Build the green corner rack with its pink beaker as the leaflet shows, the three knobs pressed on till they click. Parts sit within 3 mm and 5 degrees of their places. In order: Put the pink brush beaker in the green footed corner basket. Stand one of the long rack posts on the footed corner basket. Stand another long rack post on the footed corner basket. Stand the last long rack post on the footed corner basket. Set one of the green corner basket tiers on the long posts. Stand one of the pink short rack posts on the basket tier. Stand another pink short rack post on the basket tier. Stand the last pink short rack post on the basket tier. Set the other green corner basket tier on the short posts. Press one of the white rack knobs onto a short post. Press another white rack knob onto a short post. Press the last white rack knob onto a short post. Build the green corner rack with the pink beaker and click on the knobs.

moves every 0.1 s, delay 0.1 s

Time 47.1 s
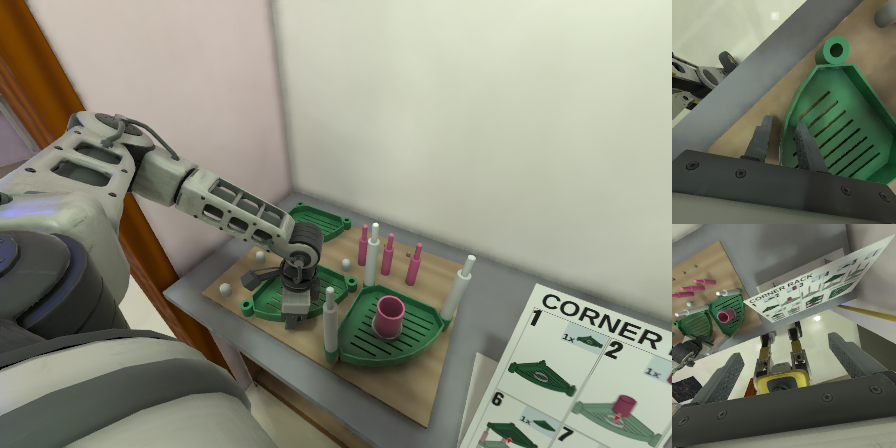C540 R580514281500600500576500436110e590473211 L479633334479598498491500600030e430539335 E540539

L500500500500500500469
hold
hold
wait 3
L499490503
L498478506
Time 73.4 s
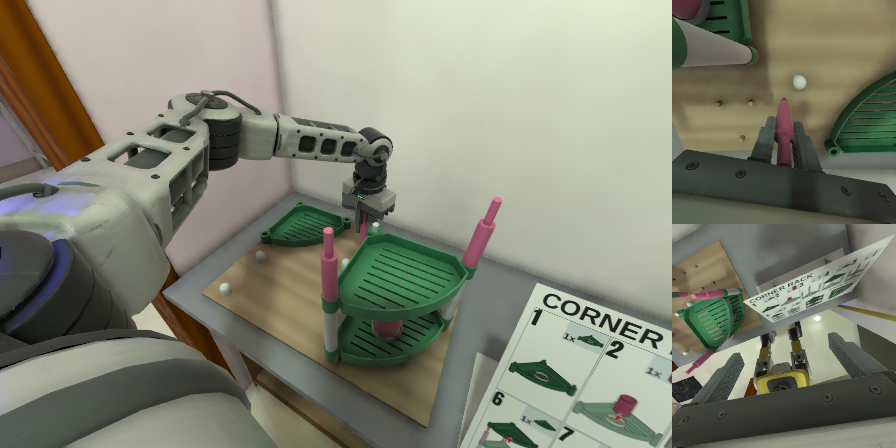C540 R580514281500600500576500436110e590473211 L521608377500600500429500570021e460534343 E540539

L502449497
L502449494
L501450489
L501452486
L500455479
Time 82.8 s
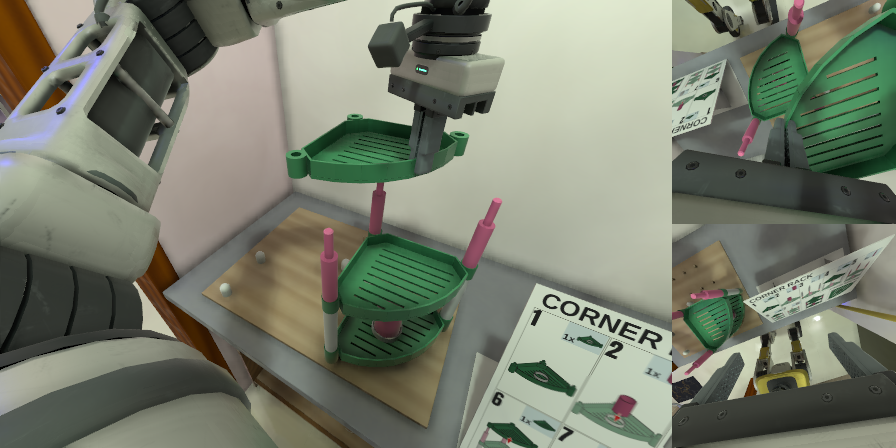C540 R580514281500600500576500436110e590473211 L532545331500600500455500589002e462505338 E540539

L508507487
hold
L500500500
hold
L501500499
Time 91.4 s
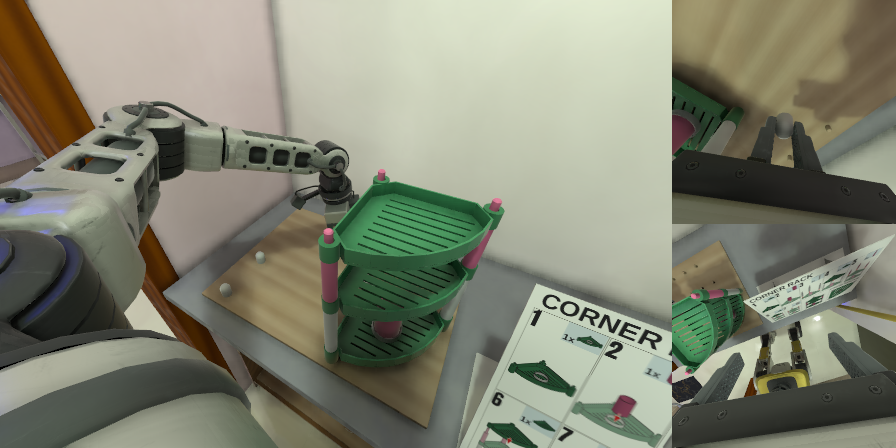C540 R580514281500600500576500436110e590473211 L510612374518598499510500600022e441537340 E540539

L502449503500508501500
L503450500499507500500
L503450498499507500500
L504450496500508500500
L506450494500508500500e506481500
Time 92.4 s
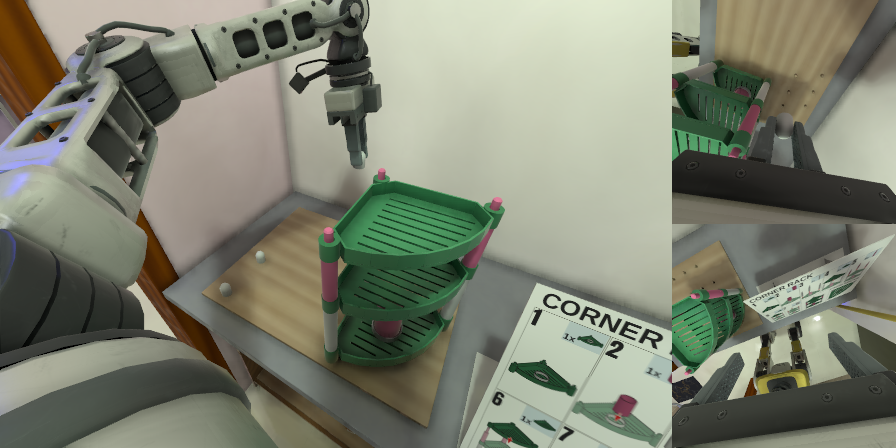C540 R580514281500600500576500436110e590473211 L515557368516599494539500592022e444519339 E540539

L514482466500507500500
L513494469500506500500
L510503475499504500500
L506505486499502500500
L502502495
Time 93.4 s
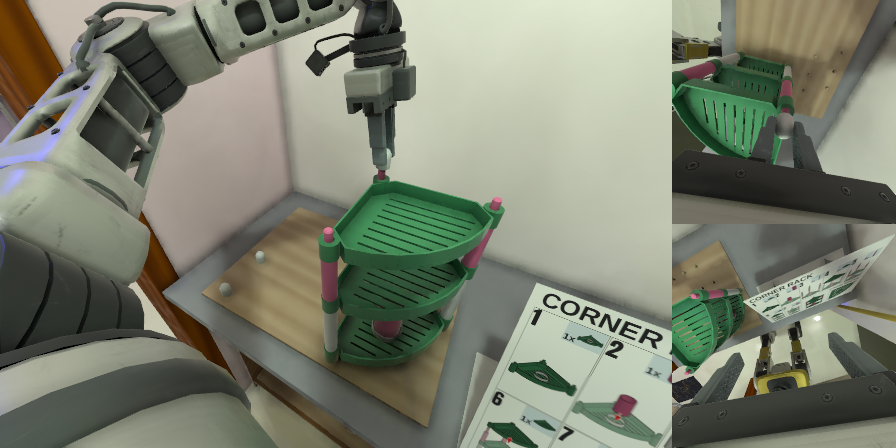C540 R580514281500600500576500436110e590473211 L522550351515598491549501587022e447516340 E540539

L499509501
L499510500e499500500
L500510500
L500508500
L500510500
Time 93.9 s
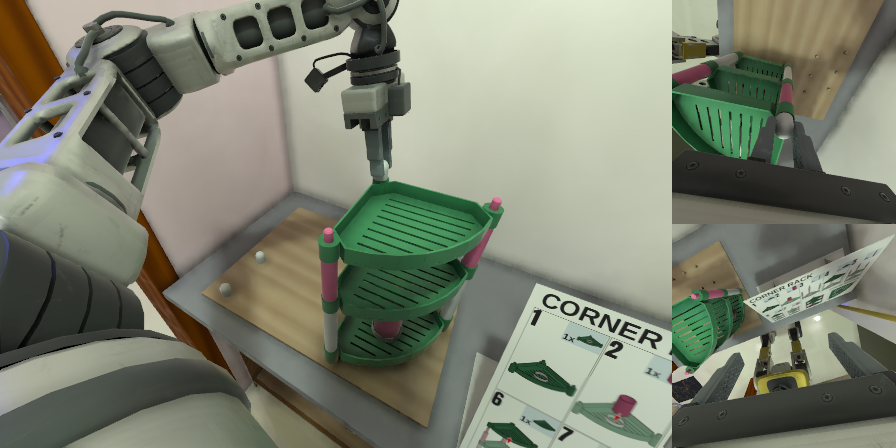C540 R580514281500600500576500436110e590473211 L522555352516598490549500587022e445518340 E540539

L499512500
L499514501
L499514501
hold
L499509501
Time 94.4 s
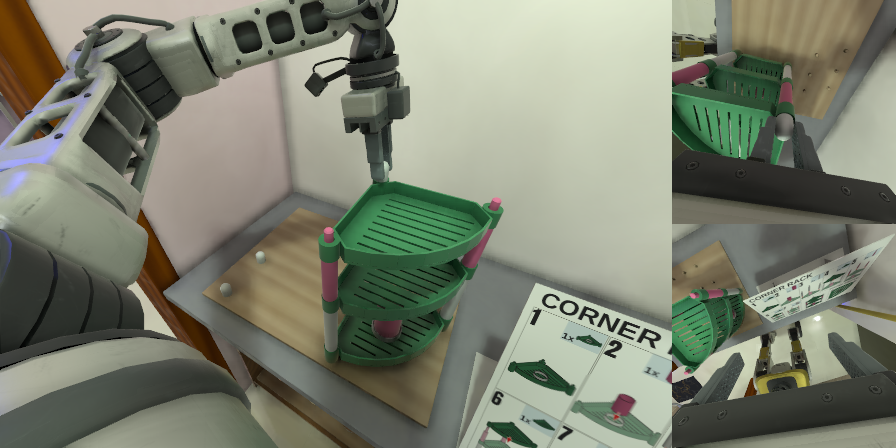C539 R580514281500600501576500436110e590473211 L522556352517598491549499587022e445519340 E540539

L499506501
L499503500
L498500500
L499497500
L499495500
L500496500
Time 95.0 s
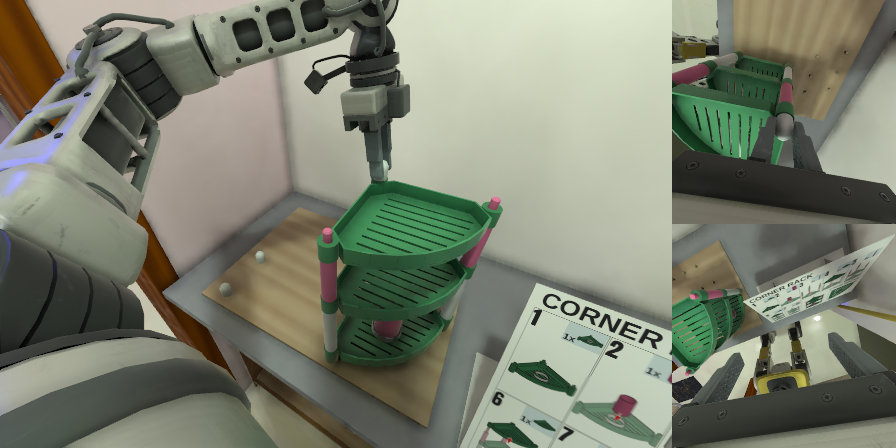C540 R580514281500600500576500436110e590473211 L522555351516598490549501587022e445518339 E540539

hold
hold
L500501500
L500503500
L500504500
L500504500500500500524
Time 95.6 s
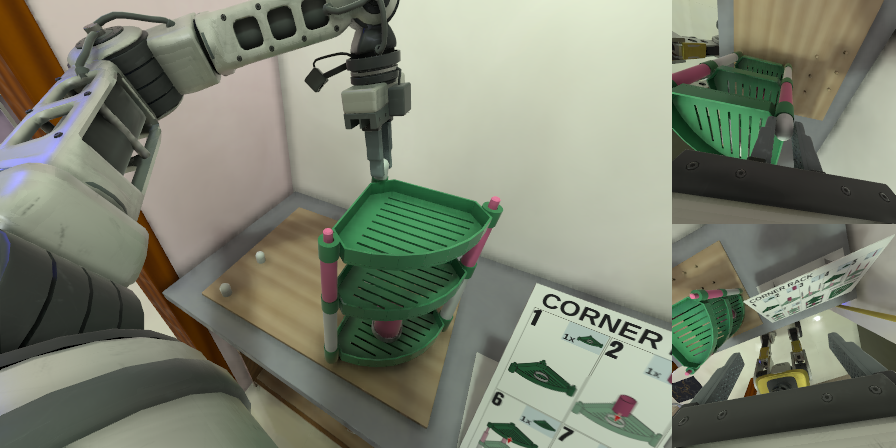C540 R580514281500600500576500436110e590473211 L522555351516598490549500587022e445518340 E540539

hold
hold
hold
L500498500
L499489500500501500500
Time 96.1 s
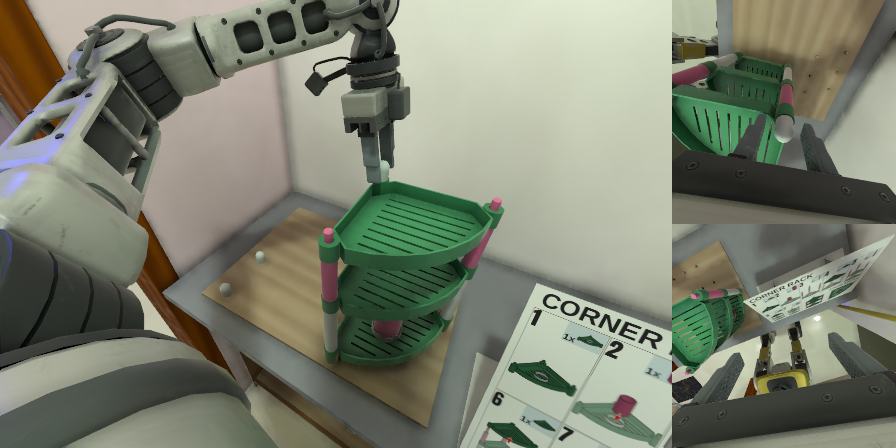C540 R580514281500600500576500436110e590473211 L522556351516598490549500587046e445519340 E540539

L498481502
L493482507499503500500
L486489512499505499500
L476502521499507499500
L469514528499509499500
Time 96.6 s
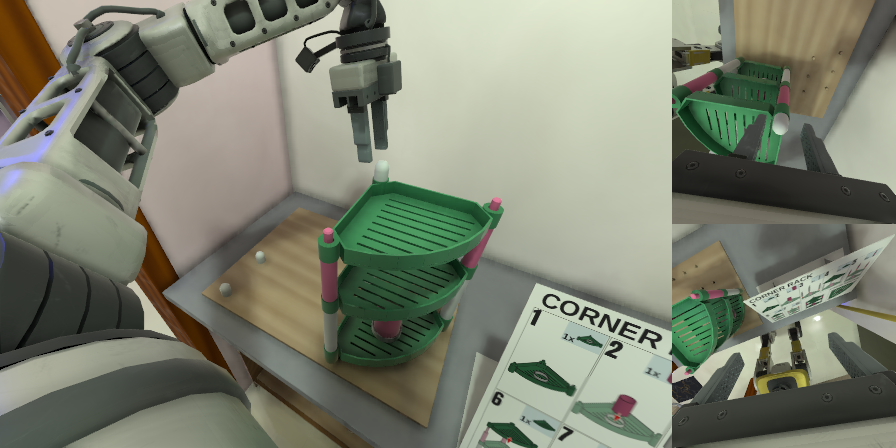C540 R580514281500600500576500436110e590473211 L517549355516598489555501584046e444517339 E540539

L468524529499510498500
L469529528499510498500e483511496
L470532526499510499500
L472534524499510499500
L473537522499510498500
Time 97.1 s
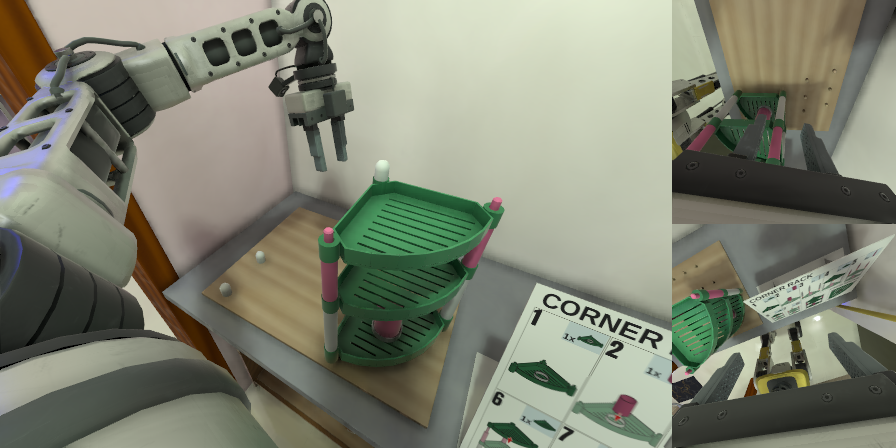C540 R580514281500600500576500436110e590473211 L500563370516597483569501572046e435523337 E540539

L474539521499510498500
L474540518499510499500
L475541516499510499500
L475543513499510499500
L475543510499510499500
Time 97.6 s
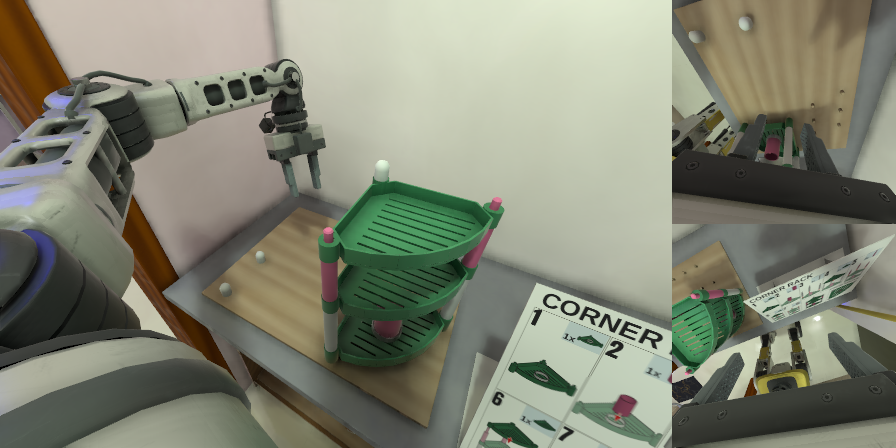C540 R580514281500600500576500436110e590473211 L486585381516596477582501558046e432531337 E540539

L474543506499510499500
L473543502499510499500
L470541499499510499500
L467539496499510499500
L464536492499510499500e491506495
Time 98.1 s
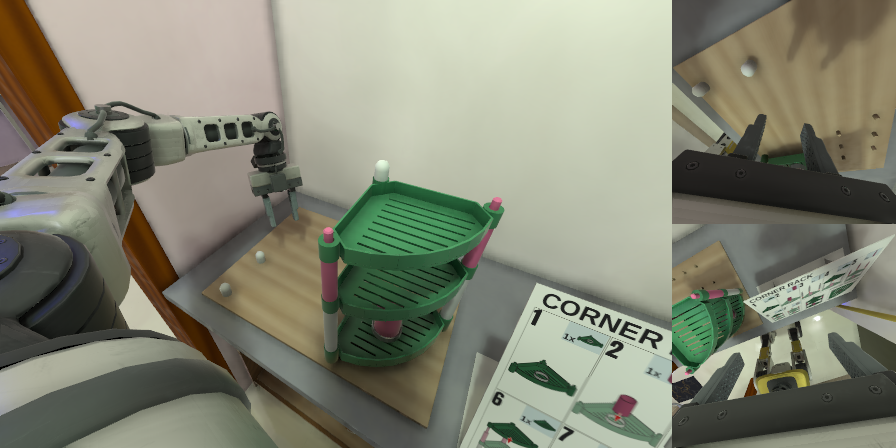C540 R580514281500600500576500436110e590473211 L471609382513595471591500541046e431538336 E540539

L464532490498510499500
L468524491499508500500
L475516492499506500500
L486508496
L495502499
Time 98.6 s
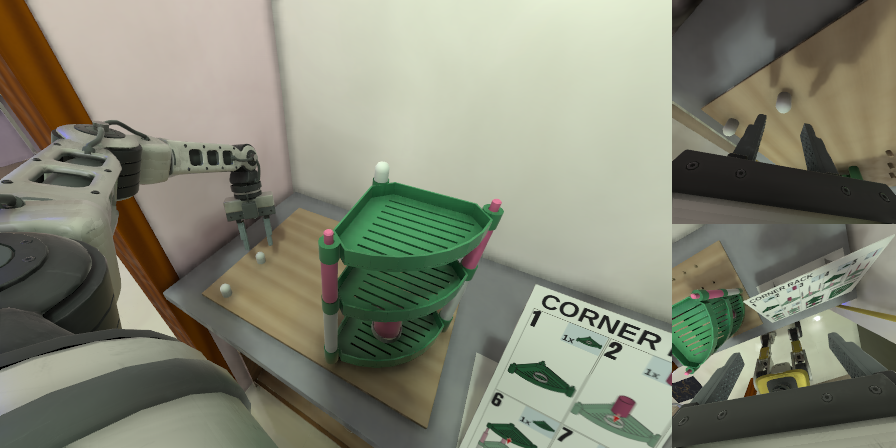C540 R580515281500600500576500436110e590473211 L454623377510594467596500527046e427542333 E540539

L500500500
hold
L500501500
L501508500
L501515501
L501519501
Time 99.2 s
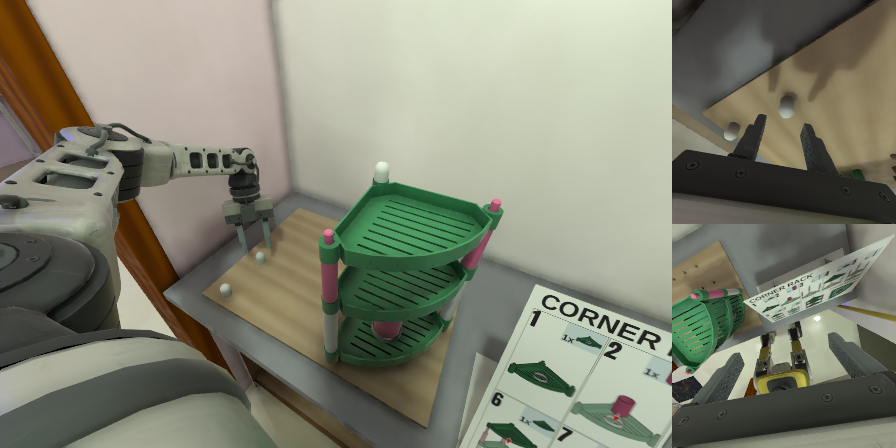C540 R580515281500600500576500436110e590473211 L454625378509594467596500527046e427543334 E540539

L500520501
L500516500
L500510500
hold
L500501500
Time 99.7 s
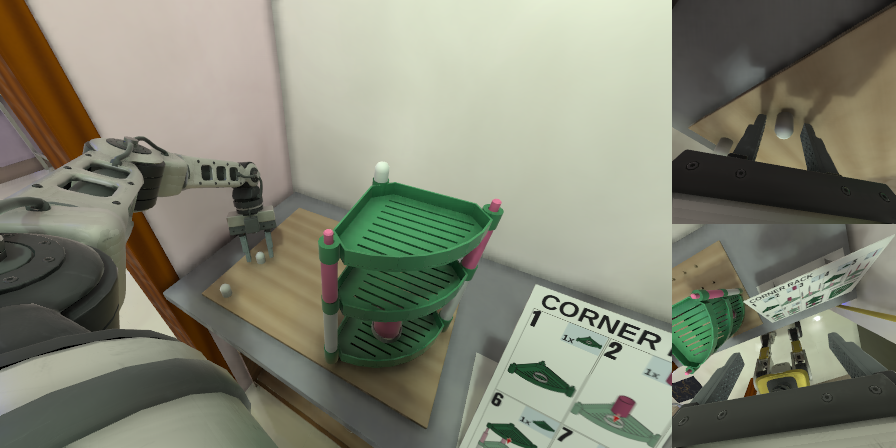C540 R580515281500600500576500436110e590473211 L454633378510594467596500527046e431547335 E540539

L500500500500501500460
L500500500500501500460
L500500501500500500469
hold
hold
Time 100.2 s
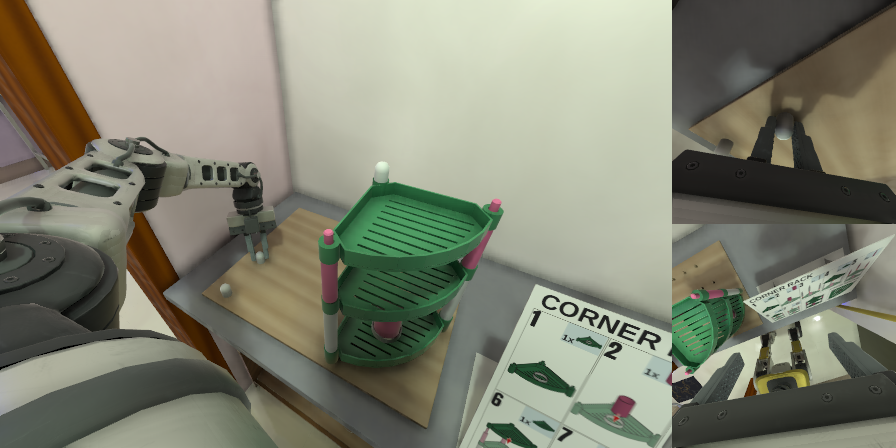C540 R580515281500600500576500436110e590473211 L454634378509594467596500526022e432547335 E540539

hold
L504489499
L510478499500501500500
L521470498500502500500
L532466497500503500500
L537464494500503500500
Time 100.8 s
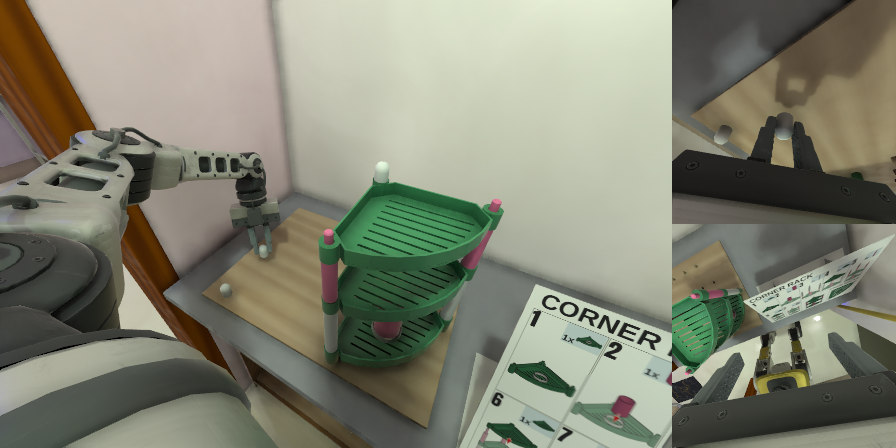C540 R580515281500600500576500436110e590473211 L459625378509594467597500525022e430543335 E540539

L537463492499503500500
L535462489499503500500
L534462486500503500500
L532461484500503500500e502487502
L529460482499503500500e502486502
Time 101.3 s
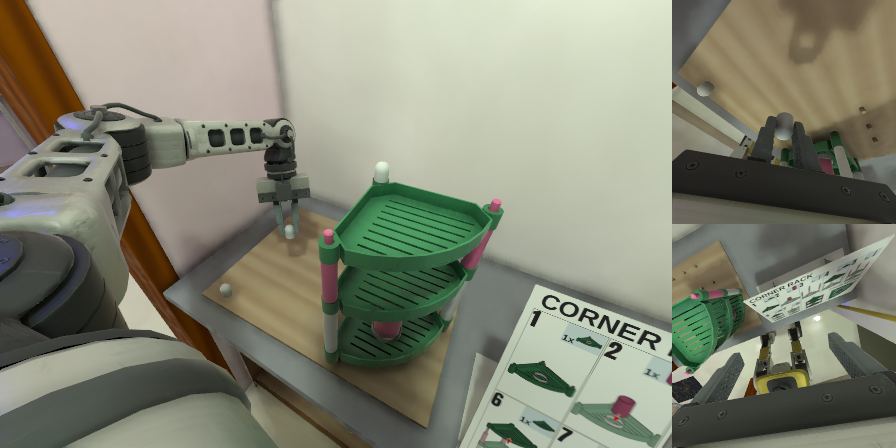C540 R580515281500600500576500436110e590473211 L478605372506594467598500519022e430537336 E540539

L525459479499503499500
L523458477499503499500
L520458475499503500500
L517458473500504500500
L515459470500504500500
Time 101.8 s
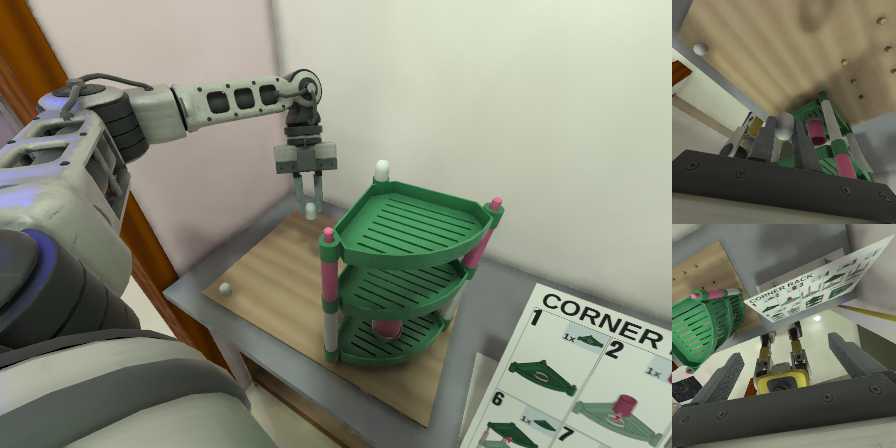C540 R580514281500600500576500436110e590473211 L492581361505594466599500514022e431530336 E540539

L512460468499503500500
L510461466499503500500
L508463464499503500500e501487499
L506466461499503500500
L505469457499503500500
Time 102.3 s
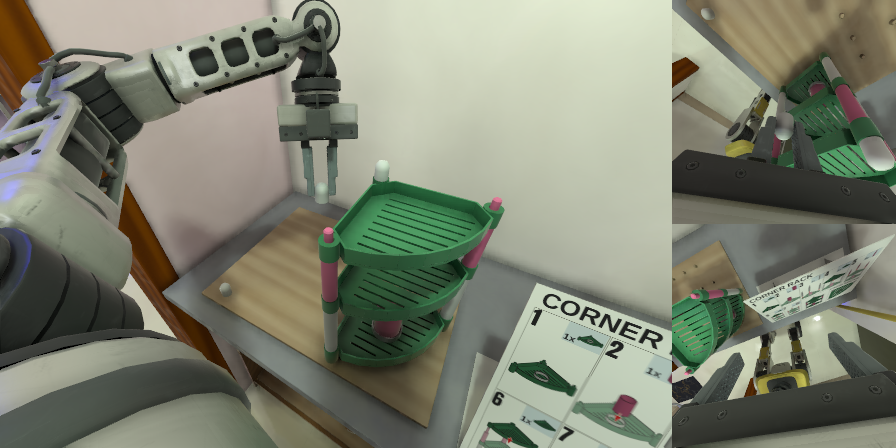C540 R580514281500600500576500436110e590473211 L498560343503594467600500507022e431525336 E540539

L505476454499503499500
L505483453499503500500
L506492459499503500500
L506500469
L504503483
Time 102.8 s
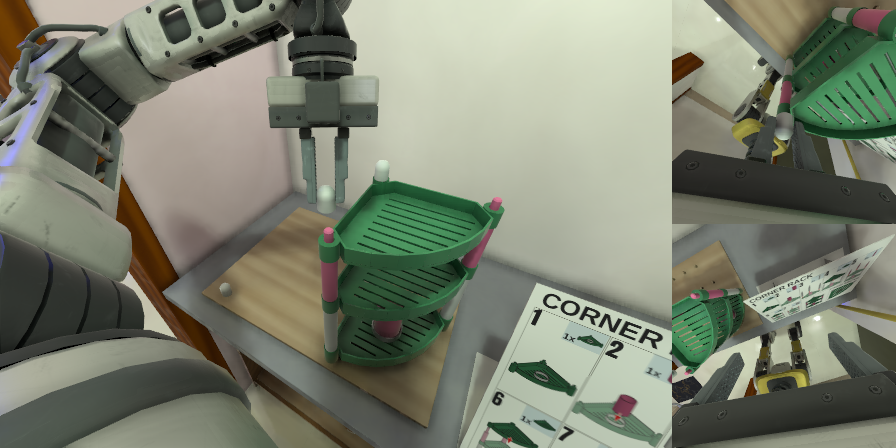C540 R580514281500600500576500436110e590473211 L501548319501594467600500502022e432520336 E540539

hold
hold
hold
L500500500
L500501500
L499504499500501499500
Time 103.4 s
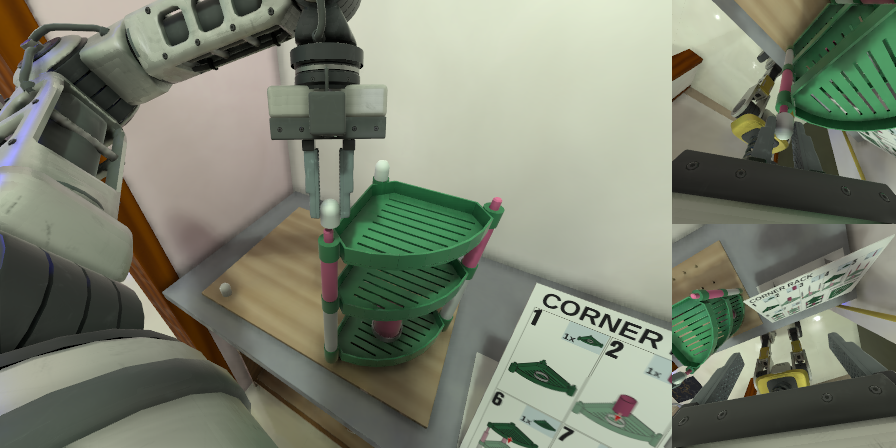C540 R580514281500600500576500436110e590473211 L502549315501594466600500501022e433520336 E540539

L498508497499500499500
L499510498
L499509499500500500500
L500509500
L500510500
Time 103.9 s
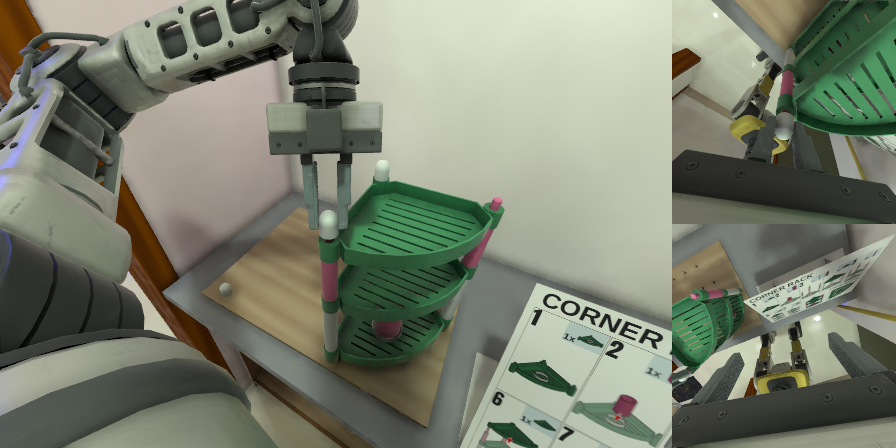C540 R580514281500600500576500436110e590473211 L501553314502594465600499501022e431522335 E540539

L500510500
L500509500e498500499
L500511501e498500499
L500513501
hold
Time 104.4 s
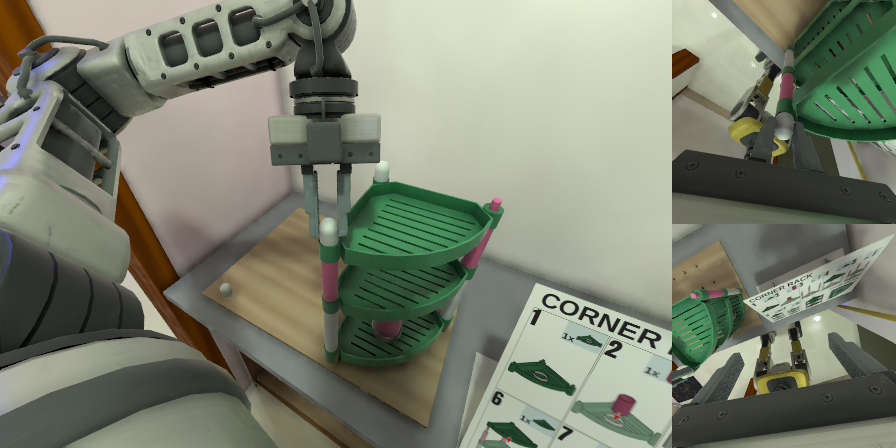C539 R580514281500600501576500436110e590473211 L501555314502594465600498501022e430522335 E540539

hold
L500507500
L500503500
L500500500
L500497500
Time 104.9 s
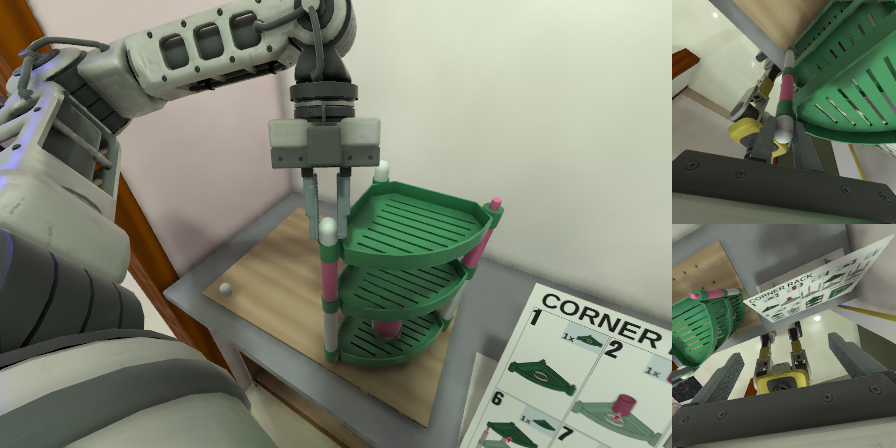C540 R580514281500600500576500436110e590473211 L501556314501594465600499501022e430523335 E540539

L501495500
L501494500
L500495500
hold
L500499500
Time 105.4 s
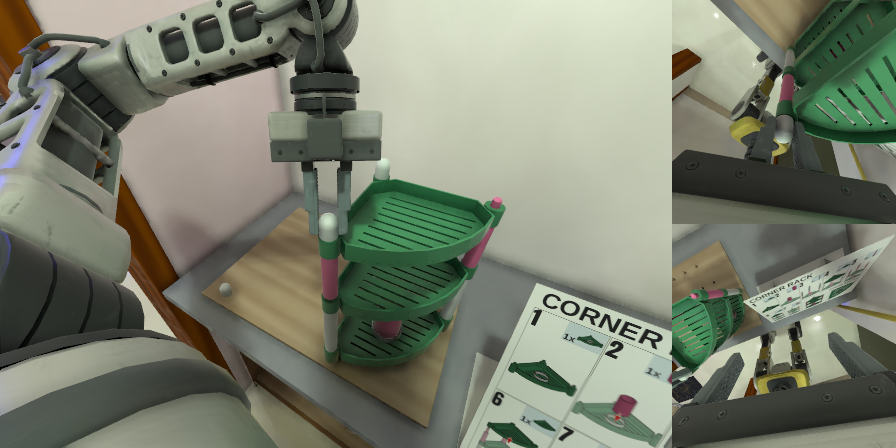C540 R580514281500600500576500436110e590473211 L501554314501594465600499501022e431522335 E540539

hold
hold
L500502500
L500504500
L500505500
L500504500500500499524
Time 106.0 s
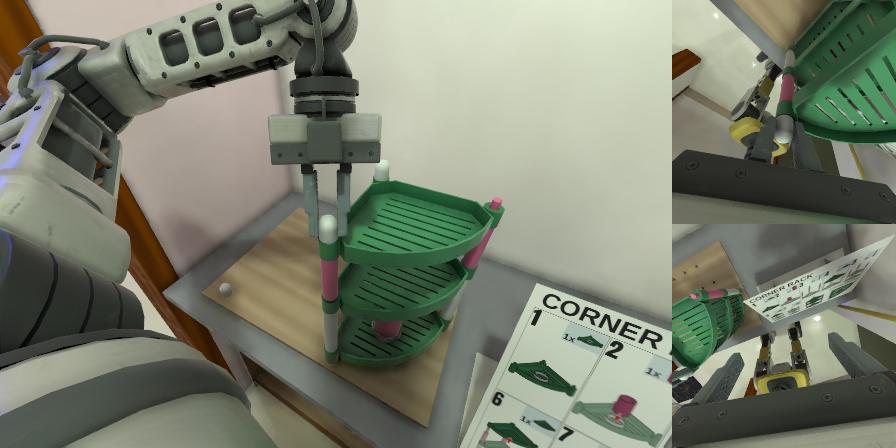C540 R580514281500600500576500436110e590473211 L501555314501594465600499501022e431522335 E540539

L500503500
hold
hold
L500498500
L500489501
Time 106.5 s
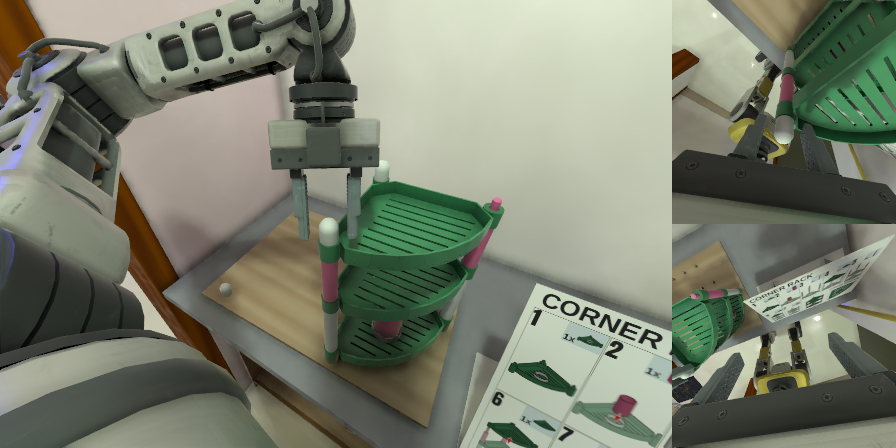C540 R580514281500600500576500436110e590473211 L501556314502594465600498501046e430523335 E540539

L501481504
L501484516500499500500
L500491530
L498502542500498500500
L497512549500497501500
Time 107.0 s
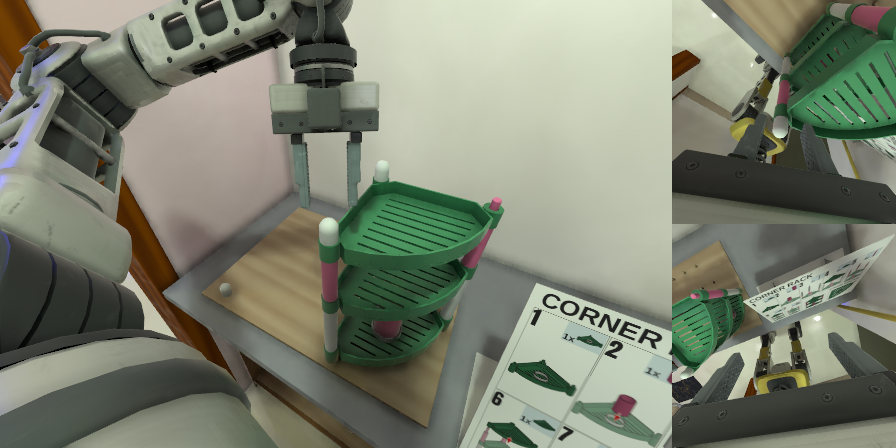C540 R580514281500600500576500436110e590473211 L501550323503594465600498502046e432522335 E540539

L495519550e501504501
L493523549501498500500
L490527547501497500500
L488530545501497500500
L487532543501498500500
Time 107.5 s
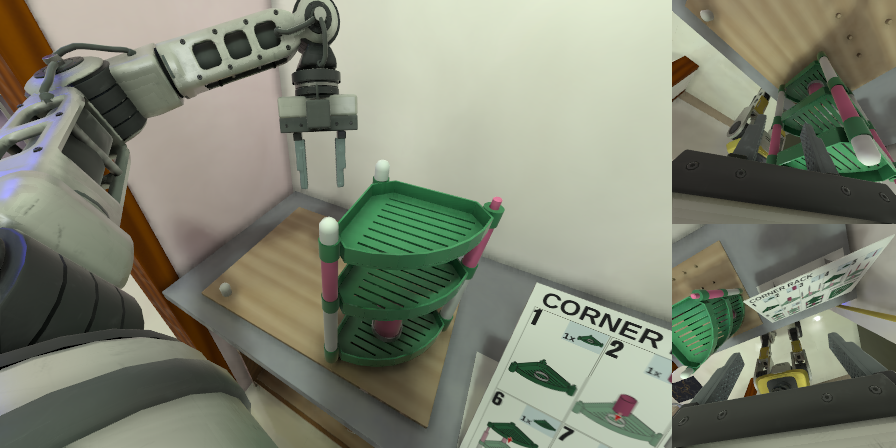C540 R580514281500600500576500436110e590473211 L497561350504593465600499508046e433524336 E540539

L486534540501498500500
L483536538501497501500
L481538536501497501500
L479540532501498500500
L477541529501498500500
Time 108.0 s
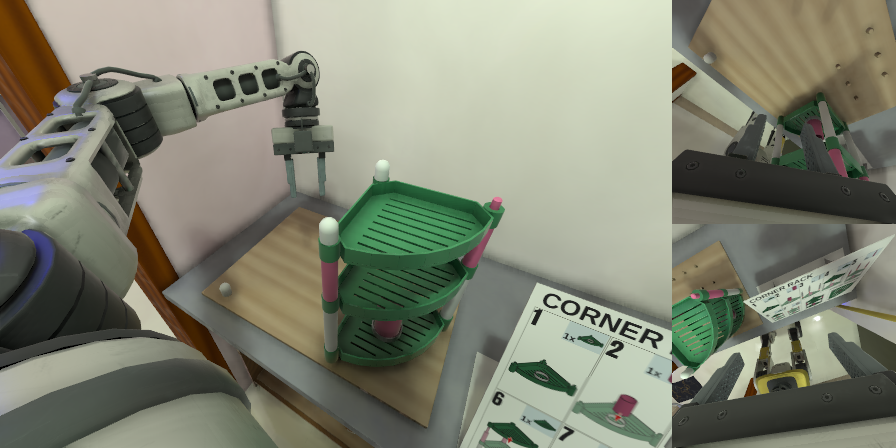C540 R580514281500600500576500436110e590473211 L488580371505593465599499512046e435530338 E540539

L474542525501497500500e502510501
L472542521501497500500e502509501
L470542516501498500500
L468542510501498501500
L466541504501497501500
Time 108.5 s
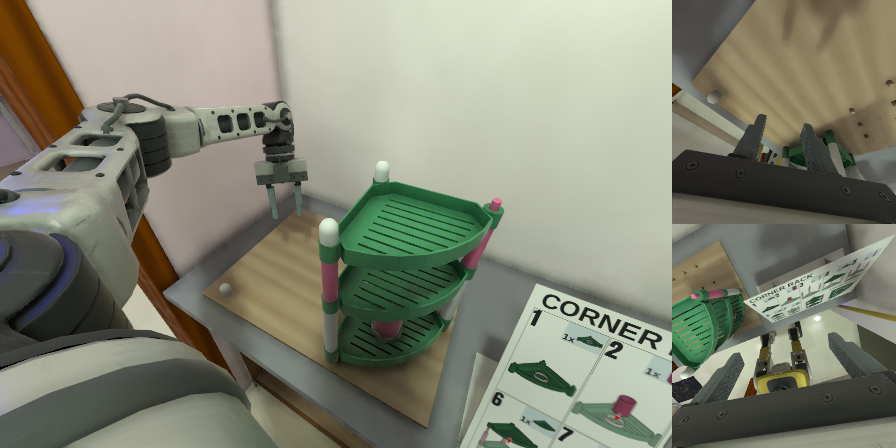C540 R580514281500600500576500436110e590473211 L473603382507594465599499517046e437536338 E540539

L464539498501497500500
L463536489501498500500
L462531480501498500500
L464523471500497500500
L466515464500497500500
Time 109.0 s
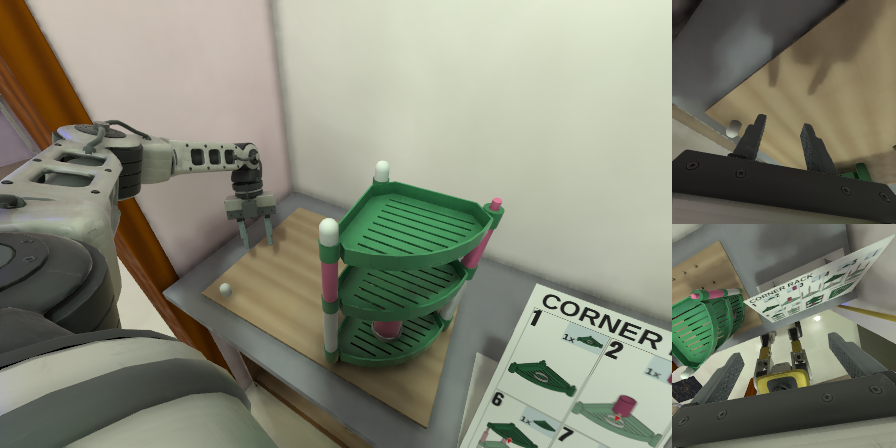C540 R580514281500600500576500436110e590473211 L453623376508594467598499521046e427542334 E540539

L470506458500497501500
L475499455
L482494461500498500500
L489492470
L495495483
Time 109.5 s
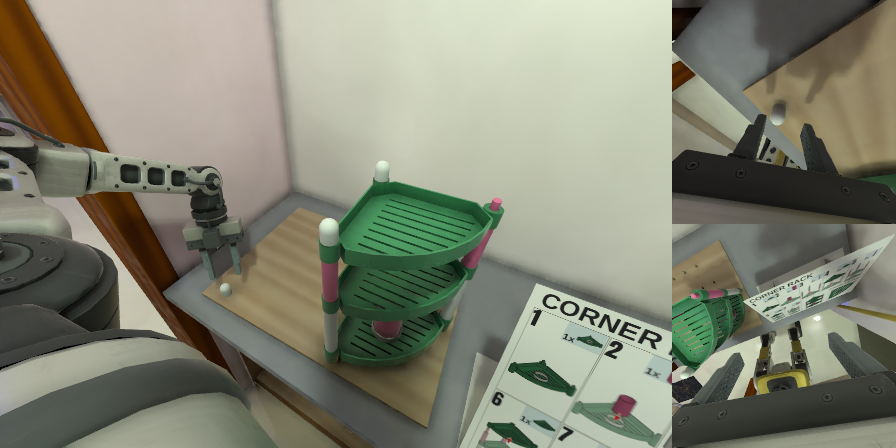C540 R580514281500600500576500436110e590473211 L440624354509594468597500526046e408535319 E540539

hold
hold
hold
L500507500
L501515500500499500500
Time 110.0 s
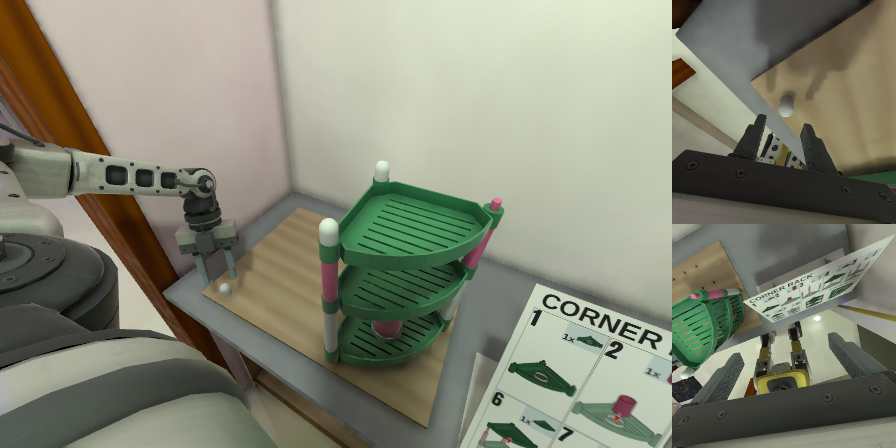C540 R580514281500600500576500436110e590473211 L439624352509594467597500526046e405533316 E540539

L501519501
L500519501500500500500
L500515500
L500509500
L500504500
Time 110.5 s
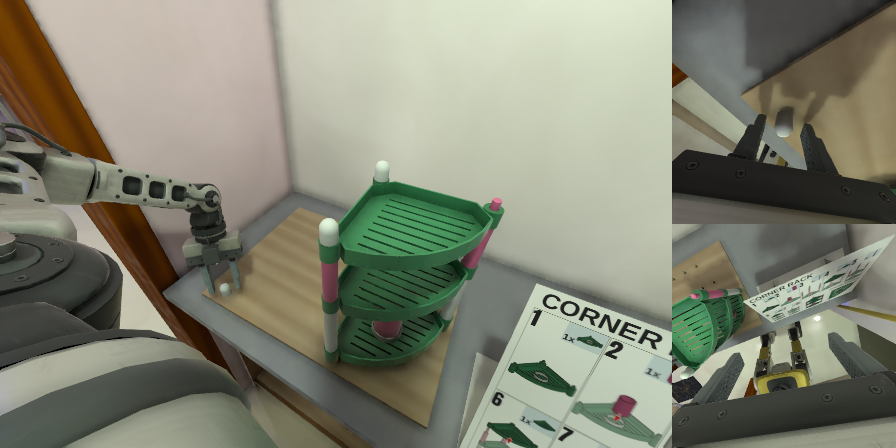C540 R580514281500600500576500436110e590473211 L439633352509594467596500527046e408536319 E540539

hold
hold
L500500500500500500460
L500500500500500500460
L500500500500500500462
hold
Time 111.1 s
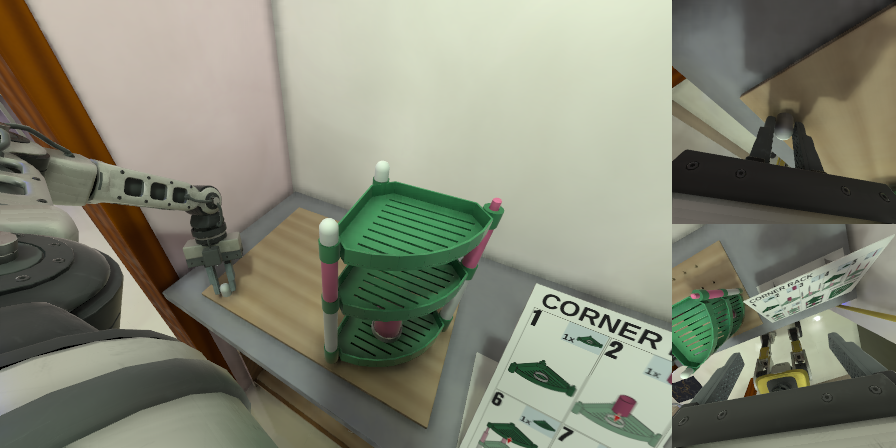C540 R580514281500600500576500436110e590473211 L439633352509594467596500527022e408536320 E540539

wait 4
L502496504
L505493510
L513493522500499500500
L522494532500498500500
L531492536500498500500
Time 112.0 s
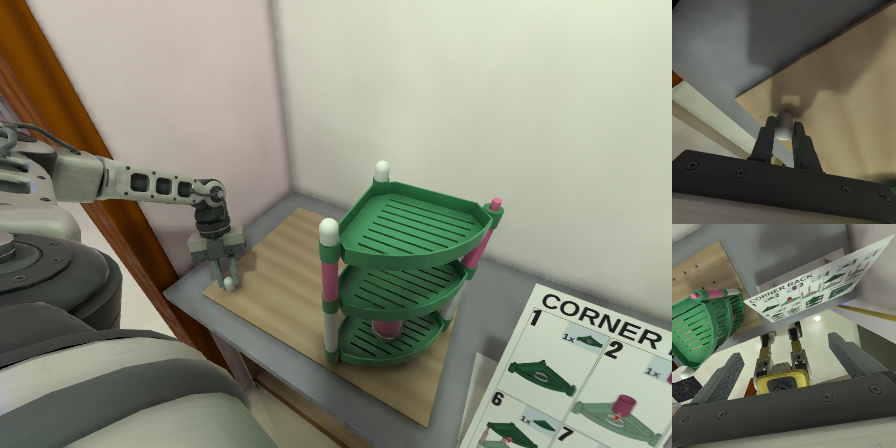C540 R580514281500600500576500436110e590473211 L442631357510594467596500527022e411537322 E540539

L535488535500498500500e531508524
L537483531500498500500e530503520
L539479528501498500500e529501518
L541477522500497500500
L542475518
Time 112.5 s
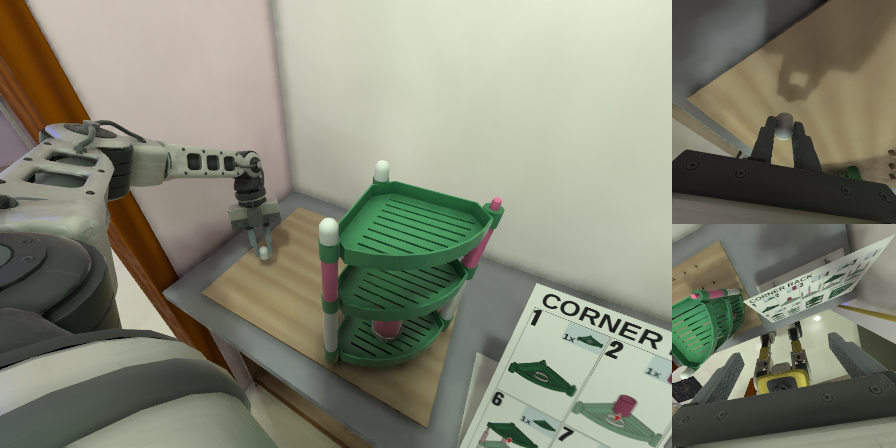C540 R580514281500600500576500436110e590473211 L461623375511594467595500531022e427541333 E540539

L542473513500498500500
L542470509500498500500
L541468505500498500500
L541468502500498500500
L541468499500497500500
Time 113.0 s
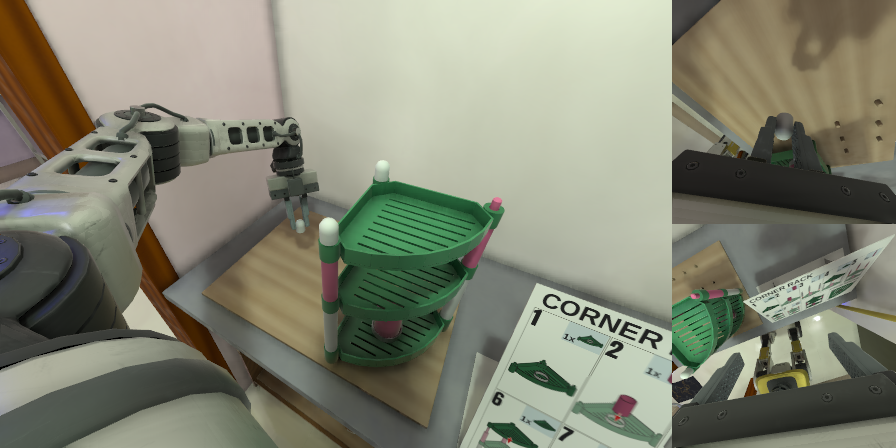C540 R580514281500600500576500436110e590473211 L484607381512594468594500535022e440539339 E540539

L540467496
L539466493500498500500
L539466491500498499500
L538467489500498499500
L538467487500498500500e520483502
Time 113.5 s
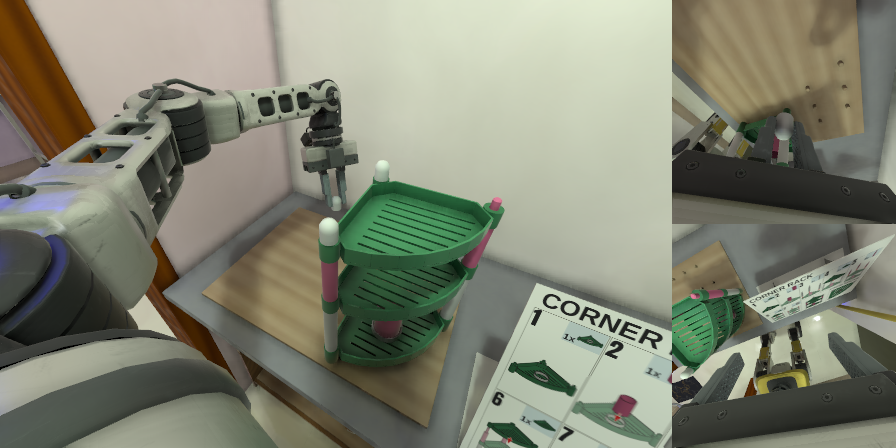C540 R580514281500600500576500436110e590473211 L506589379514594469592500539022e450533342 E540539

L538466484500498500500
L536467482500498500500
L535468480499498500500
L535468479499498500500
L535468477500497499500
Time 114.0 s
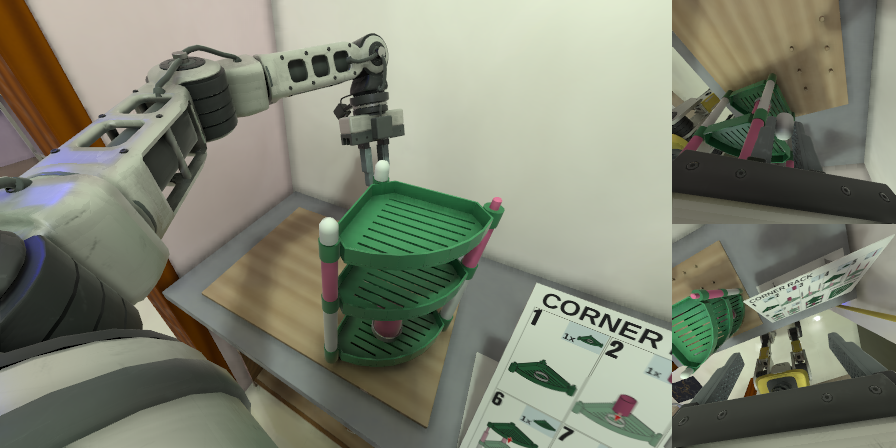C540 R580514281500600500576500436110e590473211 L528569369515594469590500543022e464523343 E540539

L534469475
L533471472500498500500
L533473470499498500500
L532475467499498500500
L530479464500498500500
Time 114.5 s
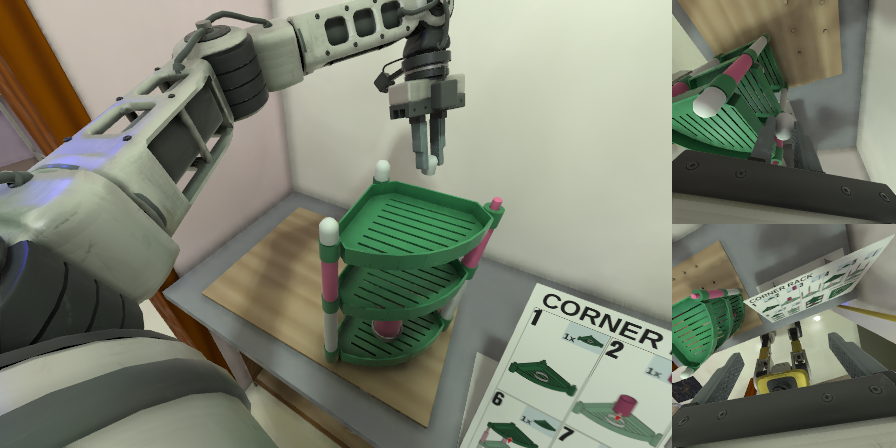C540 R580514281500600500576500436110e590473211 L545554355516594470588500547022e472517341 E540539

L528485460500498499500e513486494
L525491458500498499500e511489495
L517500464500498500500
L509506473
L503506485
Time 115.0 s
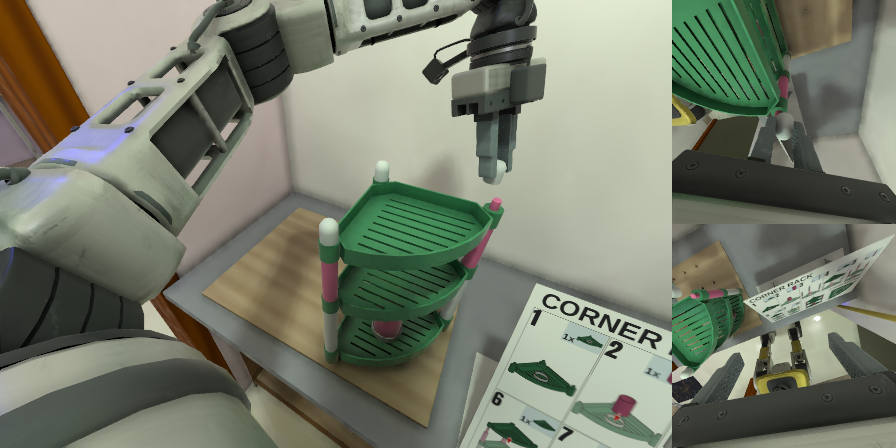C540 R580514281500600500576500436110e590473211 L559548335517594471587500550022e480512338 E540539

L501502495
hold
hold
L499504500
L498508500500499499500
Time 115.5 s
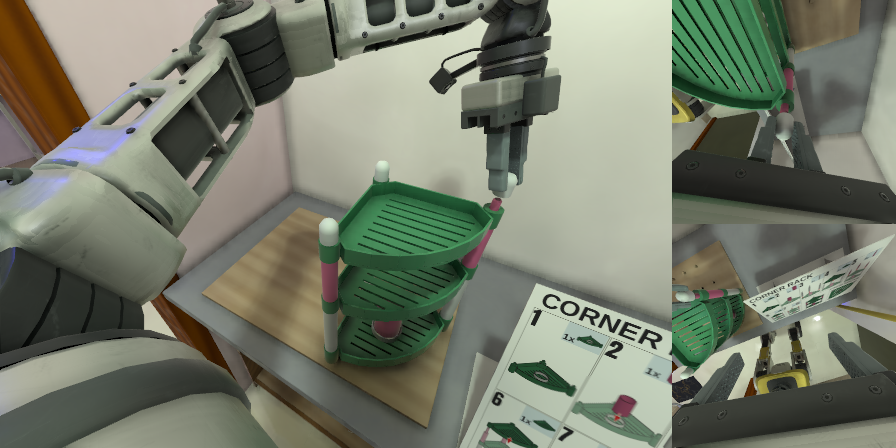C540 R580514281500600500576500436110e590473211 L560549331517594470586500550022e480512338 E540539

L498510500
L499509500
L500509500
L501511500
L500509501
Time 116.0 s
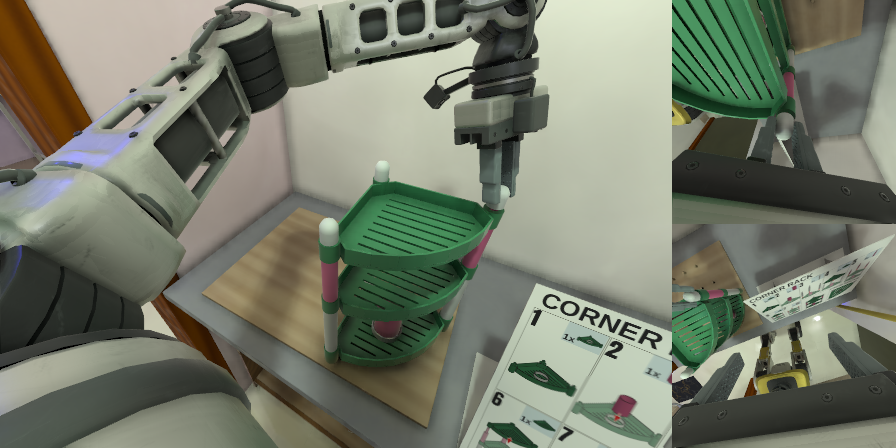C540 R580514281500600500576500436110e590473211 L559554331519594470586499551022e478515339 E540539

L499507501
L500510500
L500512501
L500512501
hold
L500509501
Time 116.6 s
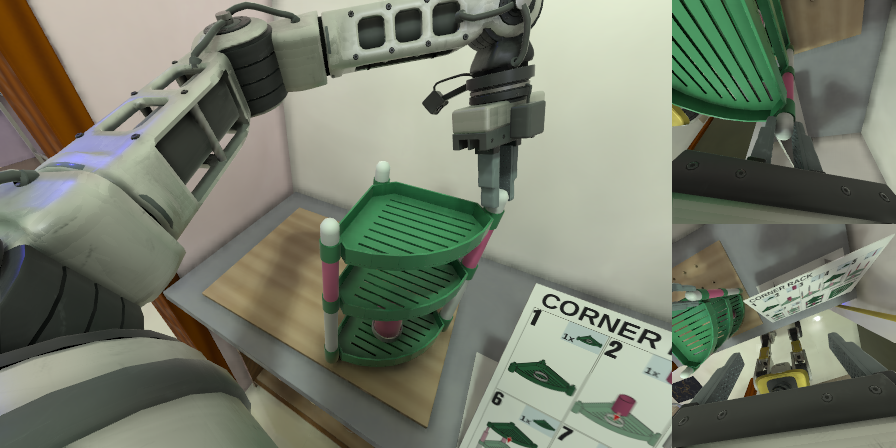C539 R580514281500600501576500436110e590473211 L560555331520593470586498551022e478516340 E540539

L500506501
L500503501
L500500501
L500497500
L500495500
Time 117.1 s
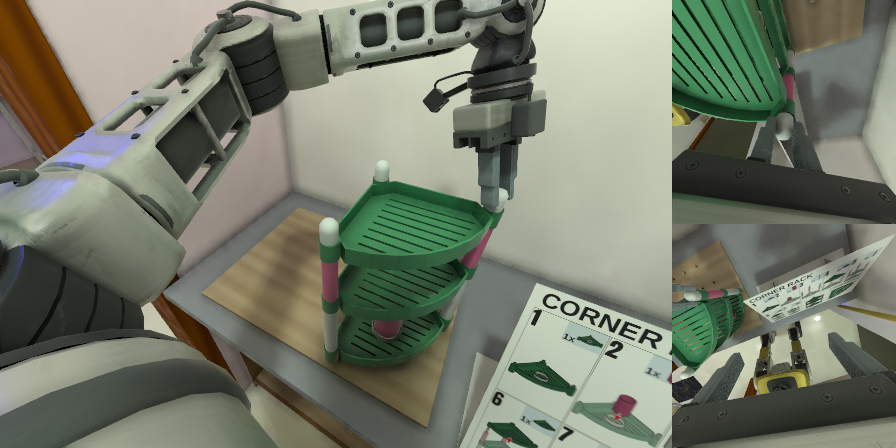C540 R580514281500600500576500436110e590473211 L559555331518594470586499551022e478516340 E540539

hold
hold
L500499500
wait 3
L500501500
L500503500
